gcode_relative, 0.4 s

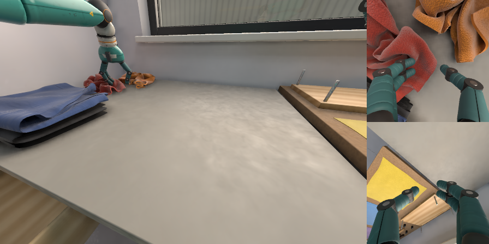R 433 -193 1014, 24 -4 -97, 70 70 14, 35, tips 0 -26 145, 12 26 147, -12 25 147. L 679 455 845, 22 17 -96, 40 -92 -7, 50, tips 0 34 145, 12 -33 147, -12 -33 146. Base. Head 14 32. Camera 189 22 978, 83 21 -52, 25 -97 0

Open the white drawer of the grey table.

T1 G91 G1 X0.0 Y0.0 Z0.0 A0.0 B0.0 C0.0 S34.5
T2 G91 G1 X-16.3 Y6.3 Z23.4 A-2.9 B3.2 C-8.2 S52.6
